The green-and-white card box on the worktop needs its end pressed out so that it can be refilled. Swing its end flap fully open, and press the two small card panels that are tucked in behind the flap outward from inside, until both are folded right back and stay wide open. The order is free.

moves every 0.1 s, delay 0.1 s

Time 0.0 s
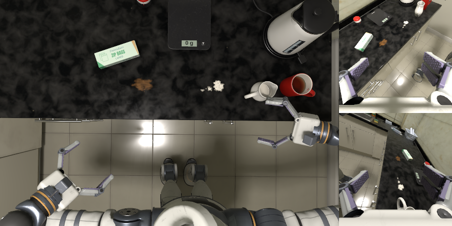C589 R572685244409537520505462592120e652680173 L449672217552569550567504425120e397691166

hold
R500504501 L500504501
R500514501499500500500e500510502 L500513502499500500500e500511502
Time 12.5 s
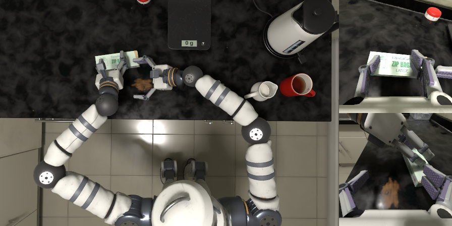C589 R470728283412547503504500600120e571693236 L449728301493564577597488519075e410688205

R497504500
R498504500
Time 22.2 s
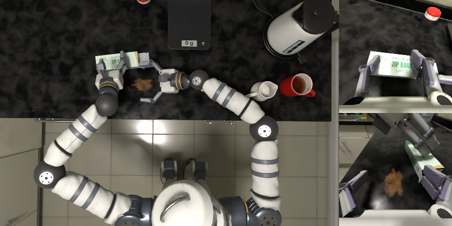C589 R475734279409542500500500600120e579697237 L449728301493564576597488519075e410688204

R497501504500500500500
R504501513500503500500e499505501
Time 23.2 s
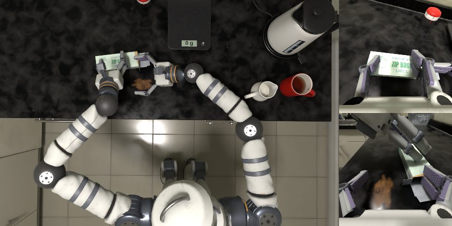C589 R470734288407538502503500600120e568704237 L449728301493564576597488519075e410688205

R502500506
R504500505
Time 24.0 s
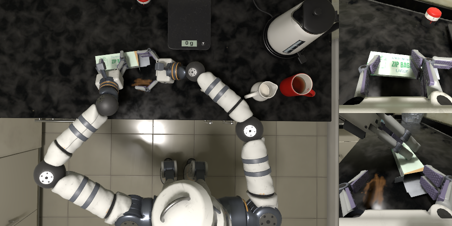C589 R472734293409540512513500599120e569701237 L449728301493564577597488520075e410688205

R491500516500510498500
R489501515500508499500
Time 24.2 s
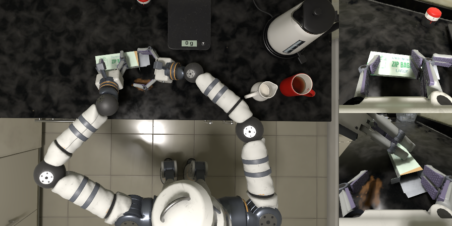C589 R471734296411542518520500598120e566700236 L449728301493564577597488520075e410688205

R487500511500507500500
R489500508500506500500
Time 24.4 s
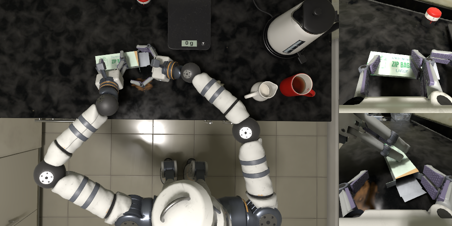C589 R469734299412542522525500597120e563701236 L449728301493564577597488520075e410688205

R492500504
hold
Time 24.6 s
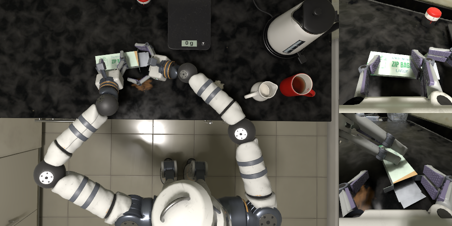C589 R467734300413542526528500596120e560700235 L449728301493564577597488520075e410688205

hold
hold
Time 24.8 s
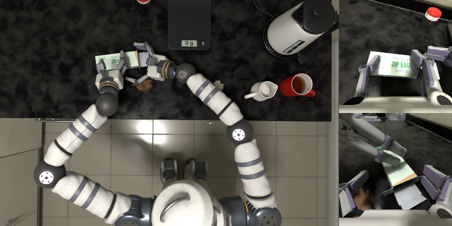C589 R466734300413542526529500596120e560701235 L449728301493564577597488520075e410688205

R507494499499501498500 L500494499
R514486497499501496500 L500483497
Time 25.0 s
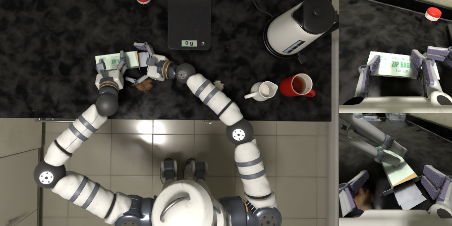C589 R466734300413542526529500596120e561700235 L449728301493564576597488520075e410688205

R522476495498502493500 L501468492
R525471492497502491500 L501460486
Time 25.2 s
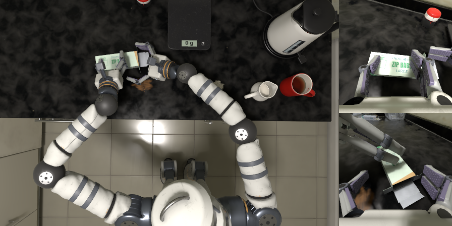C589 R469731300415545527530500595120e565693235 L449724300493565576597488519075e410686203

R526466493497502490500 L502459479
R524465493497502491500 L502463475
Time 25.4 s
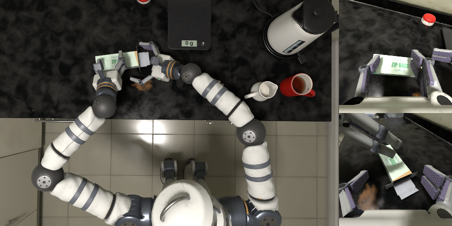C589 R474725298418550527532500595120e569684234 L449717297493564576597488519075e409684201

R518471494498501492500 L503473476
R512480496498501494500 L502483482
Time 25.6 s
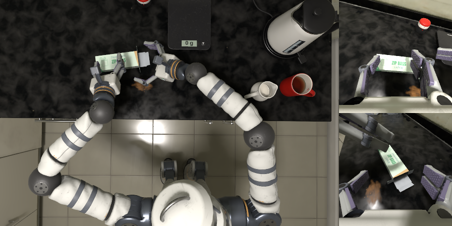C589 R479718297421555528533500594120e570677232 L449710292493564576597487519075e408683198

R505490498 L501492490
hold
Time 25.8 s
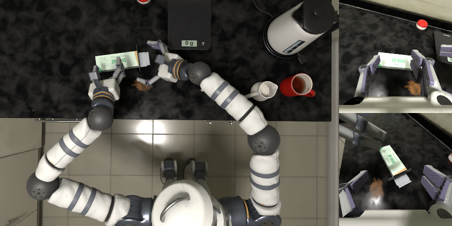C589 R481715296424558528534500594120e570674230 L450707289493564576597488519075e408682197

R500500500
hold
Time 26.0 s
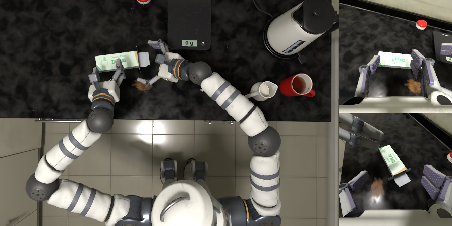C589 R481714296424559527534500594120e570674230 L450707288493564576597488519075e408682197

hold
hold
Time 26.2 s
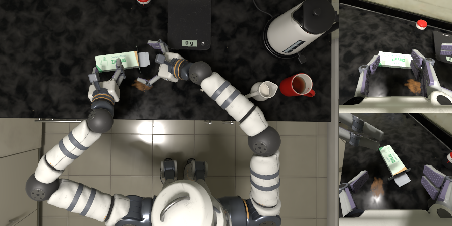C589 R481714296424559527534500594120e570674230 L450707289493565576597488519075e408682197

hold
hold
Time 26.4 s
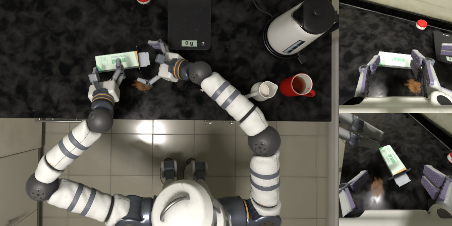C589 R481714296424559527534500594120e570674230 L450707289493565576597488519075e408682197

hold
hold
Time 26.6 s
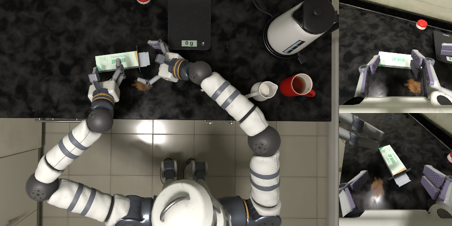C589 R481714296424559527534500594120e570674230 L450707289493565576597488519075e408682197

hold
hold
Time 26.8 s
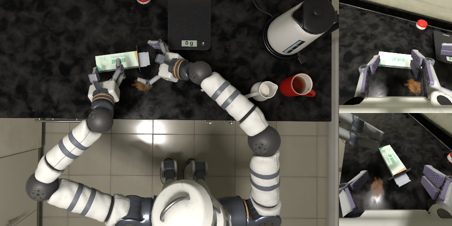C589 R481714296424559527534500594120e570674230 L450707289493565576597488519075e408682197

done
